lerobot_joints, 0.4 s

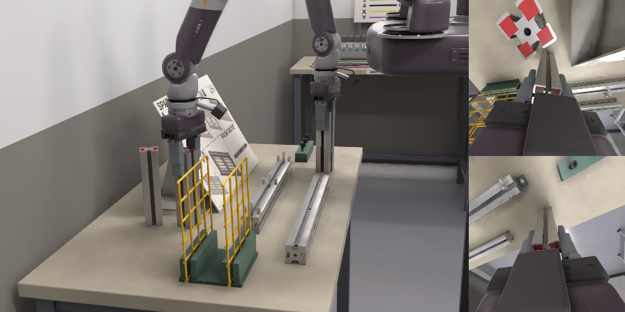R joints 14 30 59 103 1 -13 1, 270 -243 138, 0 -1 -100, -29 -96 0, 44. L joints 2 68 10 74 1 28 -23, 529 200 138, 0 -1 -100, -35 -94 1, 44. Torso joints 956. Base. Camera 99 1432 537, 24 -93 -28, -97 -24 -3
{"right_j1.pos": 14.4, "right_j2.pos": 30.2, "right_j3.pos": 59.0, "right_j4.pos": 103.4, "right_j5.pos": 1.0, "right_j6.pos": -13.0, "right_j7.pos": 1.3, "right_grip.pos": 47, "left_j1.pos": 1.5, "left_j2.pos": 68.2, "left_j3.pos": 10.1, "left_j4.pos": 73.9, "left_j5.pos": 0.8, "left_j6.pos": 27.6, "left_j7.pos": -22.9, "left_grip.pos": 47, "t1.pos": 955.5, "forward.pos": 0.0, "left.pos": 0.0, "turn_left.pos": 0.0}

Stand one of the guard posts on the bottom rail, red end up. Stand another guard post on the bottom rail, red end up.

{"right_j1.pos": 14.4, "right_j2.pos": 27.6, "right_j3.pos": 58.3, "right_j4.pos": 105.7, "right_j5.pos": 1.2, "right_j6.pos": -12.1, "right_j7.pos": 1.6, "right_grip.pos": 36, "left_j1.pos": 1.5, "left_j2.pos": 66.1, "left_j3.pos": 10.2, "left_j4.pos": 75.5, "left_j5.pos": 0.8, "left_j6.pos": 28.0, "left_j7.pos": -22.9, "left_grip.pos": 36, "t1.pos": 955.7, "forward.pos": 0.1, "left.pos": 0.0, "turn_left.pos": 0.0}
